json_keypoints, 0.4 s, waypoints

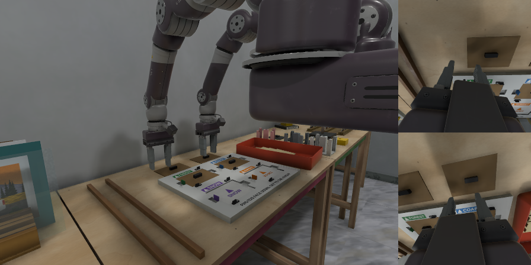R 524 -125 47, -1 0 -100, 0 -100 0, 49. L 542 99 47, -1 1 -100, -22 -98 0, 48. Base. Camera -60 475 300, 71 -67 -20, -69 -72 -3
{"right": {"points": [525.0, -125.3, 167.1, 524.0, -90.5, 47.2, 523.7, -159.0, 46.9]}, "left": {"points": [544.1, 97.9, 167.0, 535.0, 65.4, 46.9, 550.0, 132.0, 47.1]}, "base": [0.0, 0.0, 0.000]}

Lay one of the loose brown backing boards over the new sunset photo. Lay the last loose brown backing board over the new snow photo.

{"right": {"points": [561.7, -147.8, 156.8, 560.8, -113.4, 36.8, 560.6, -181.9, 36.7]}, "left": {"points": [562.8, 29.7, 157.7, 561.1, -4.0, 37.6, 561.8, 64.3, 37.9]}, "base": [-0.1, 0.0, 0.000]}
